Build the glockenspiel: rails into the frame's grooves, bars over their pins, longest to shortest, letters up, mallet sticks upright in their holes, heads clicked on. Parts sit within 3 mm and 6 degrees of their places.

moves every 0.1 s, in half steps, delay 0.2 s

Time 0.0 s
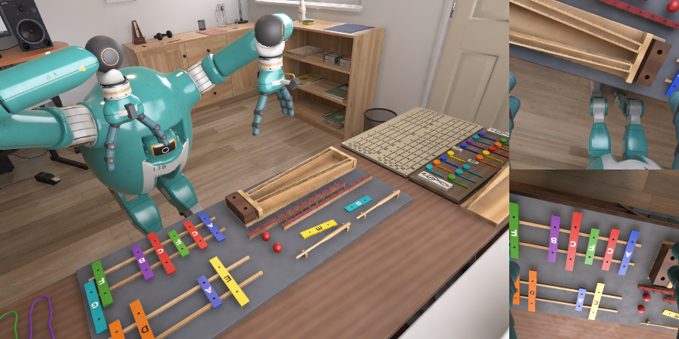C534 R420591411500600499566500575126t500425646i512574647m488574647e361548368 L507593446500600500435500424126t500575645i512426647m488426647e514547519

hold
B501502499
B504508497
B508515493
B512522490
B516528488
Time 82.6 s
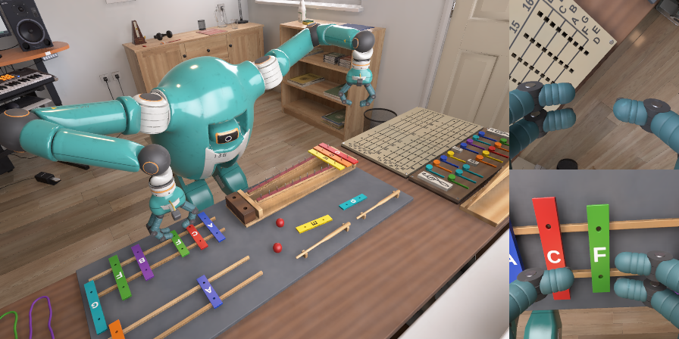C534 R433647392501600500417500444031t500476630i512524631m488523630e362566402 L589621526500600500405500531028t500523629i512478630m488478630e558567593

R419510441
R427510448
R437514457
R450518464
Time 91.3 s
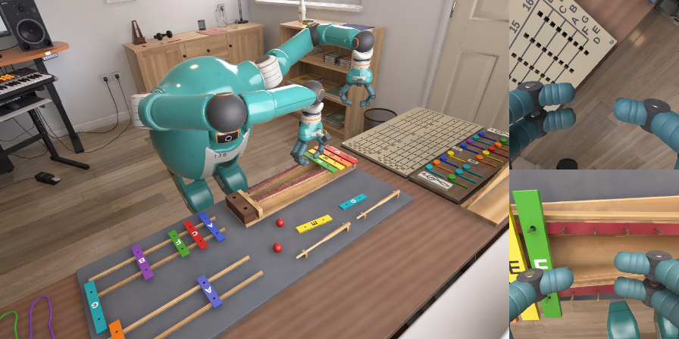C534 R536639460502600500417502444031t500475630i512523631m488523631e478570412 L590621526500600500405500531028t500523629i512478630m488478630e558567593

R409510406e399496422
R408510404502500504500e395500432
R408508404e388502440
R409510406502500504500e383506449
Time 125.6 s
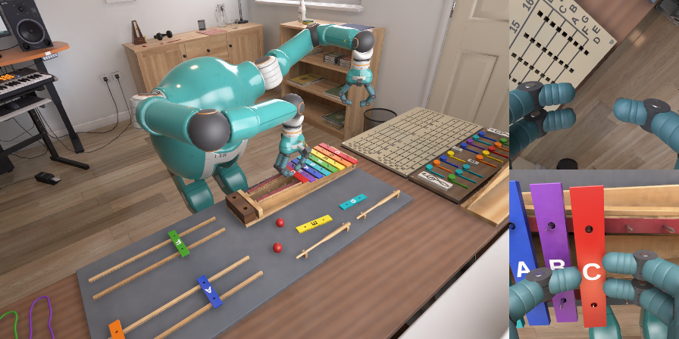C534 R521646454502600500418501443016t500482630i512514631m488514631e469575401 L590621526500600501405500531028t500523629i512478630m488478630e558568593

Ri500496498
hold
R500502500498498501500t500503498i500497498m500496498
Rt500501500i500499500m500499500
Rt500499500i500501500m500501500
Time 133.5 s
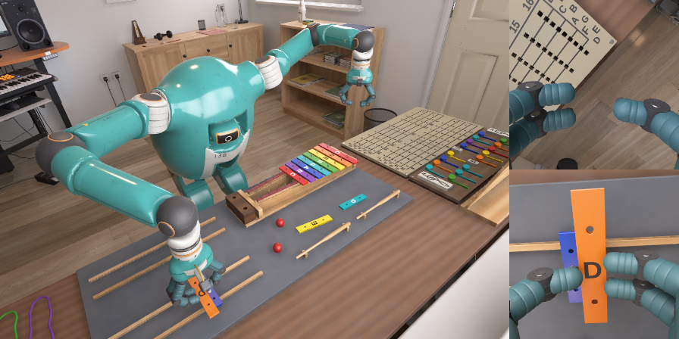C534 R462647349500600500417500444016t500482630i512515631m488515631e396574382 L590621526500600501405500531028t500523629i512478630m488478630e558567593

R565490615e543484497
R556490619t500505497e543490497
R553492621i500496498m500496498e552496498
R555490620e562494500
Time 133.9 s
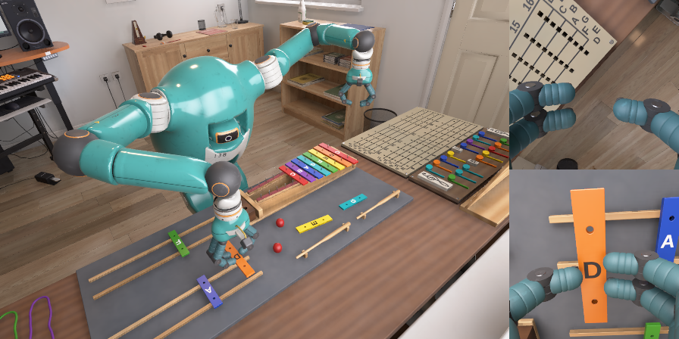C534 R480644372501600499417500444016t500482630i512515631m488515631e406572381 L590621525500600501405500531028t500523629i512478630m488478630e558567593

R555490620e574496503
R555490620e583496507
R555490620e594492516
R554494618e596494521
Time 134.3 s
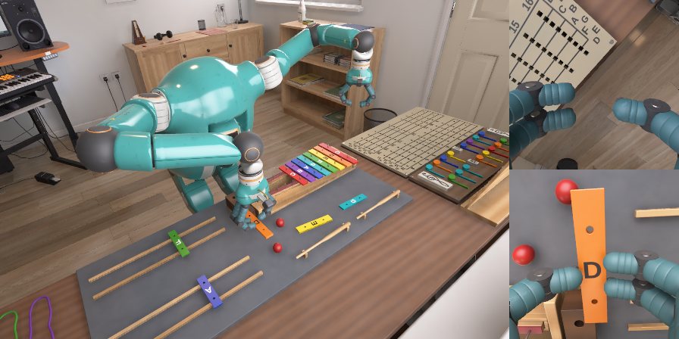C534 R492643398501600500417500444016t500482630i512515631m488515631e420571381 L589621526500600501405500531028t500523629i512478630m488478630e558567593

R550492611e595494528
R547490604
R542492593
R538494581
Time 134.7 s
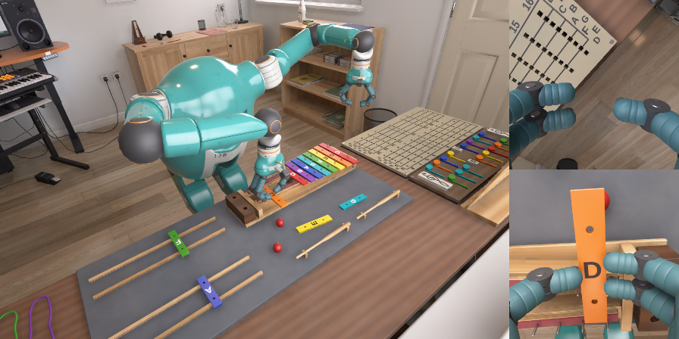C534 R504641424501600500417501444016t500482630i512515631m488515631e440569385 L590621526500600501405500531028t500523629i512478630m488478630e558567593

R533498571
R528502560
R521508545
R515514531
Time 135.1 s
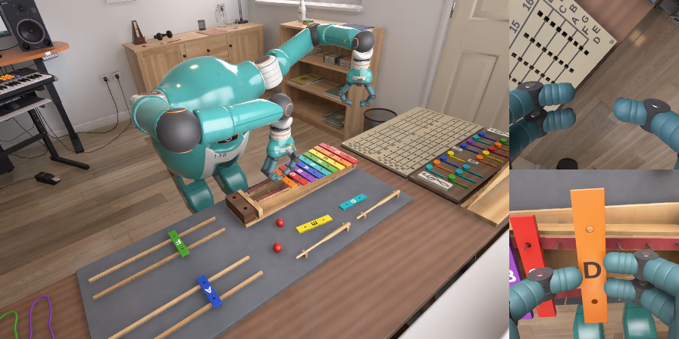C534 R511639441501600501417501444016t500482630i512515631m488515631e456569393 L590621526500600501405500531028t500523629i512478630m488478630e558567593

R507510514
R502504504
hold
hold
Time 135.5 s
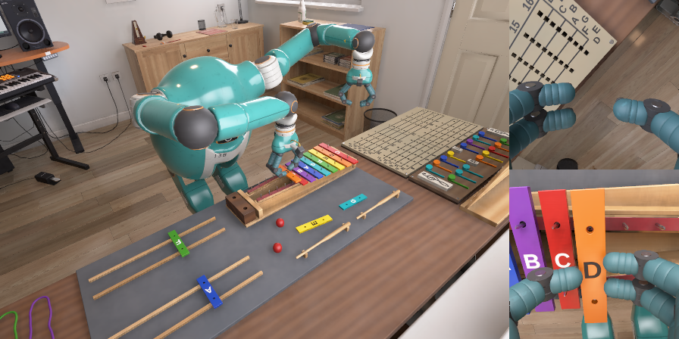C534 R515641450501600501417501444016t500482630i512515631m488515631e463570397 L590621526500600501405500531028t500523629i512478630m488478630e558567593

R498502501497500499500
R496506502
R496512502
R498516501
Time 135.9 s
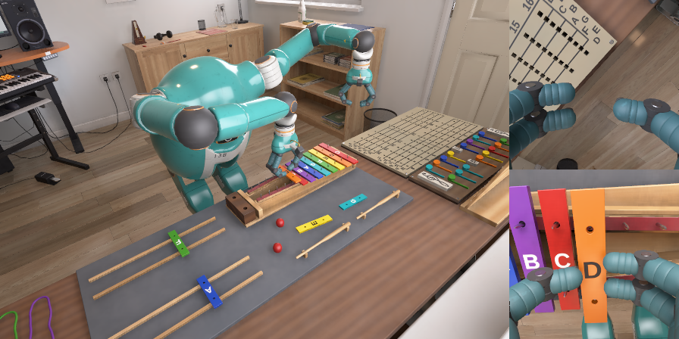C534 R515642450502600500417501444016t500482630i512515631m488515631e463570397 L590621526500600501405500531028t500523629i512478630m488478630e558567593

R500522500
R502526499
R500518500
hold
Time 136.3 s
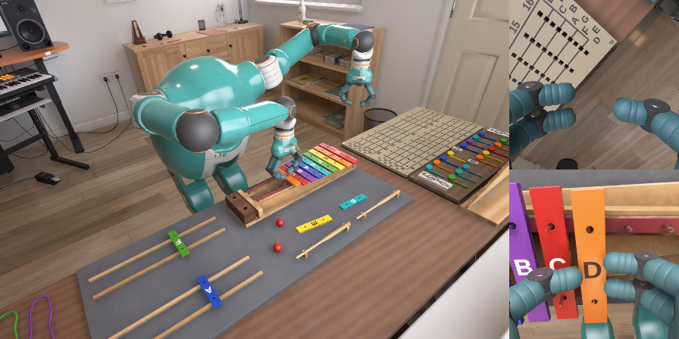C534 R515646450502600500417501444016t500482630i512515631m488515631e463572397 L589621526500600501405500531028t500523629i512478630m488478630e558567593

hold
Rt500506497i500495498m500495498
Rt500504498i500496498m500496498
R500502500t500501499i500499499m500499499
Rt500499500i500501500m500501500e501494502
